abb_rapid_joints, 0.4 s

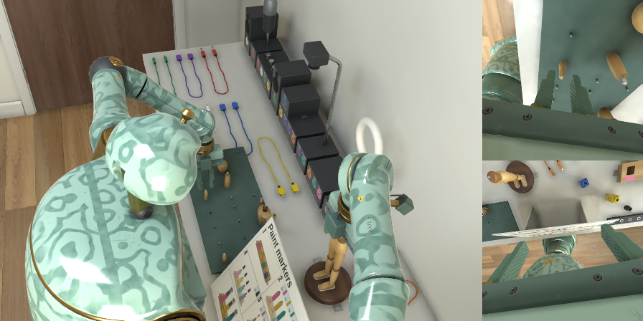R joints 136 33 -101 103 -94 115 -150, 411 -131 455, 0 0 -100, 0 -100 0, 110. L joints 72 89 -103 107 111 -60 -68, 311 438 64, -2 -26 -97, 100 -9 0, 24. Torso joints 337. Base. Camera 1 -618 1322, 26 64 -72, 94 -33 4
T_ROB_R: MoveAbsJ [136.1,32.9,-100.9,102.8,-94.0,115.3,-150.4], vmax, fine, tool0;
T_ROB_R: g_MoveTo 110.0;
T_ROB_L: MoveAbsJ [72.4,89.1,-103.0,107.2,111.5,-60.0,-67.8], vmax, fine, tool0;
T_ROB_L: g_MoveTo 23.6;
Set_torso [337.2];
Set_base [0.0,0.0,0.0];

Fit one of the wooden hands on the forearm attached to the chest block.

T_ROB_L: MoveAbsJ [68.6,85.2,-104.9,104.5,107.8,-52.9,-68.1], vmax, fine, tool0;
Set_base [0.2,-0.2,0.0];
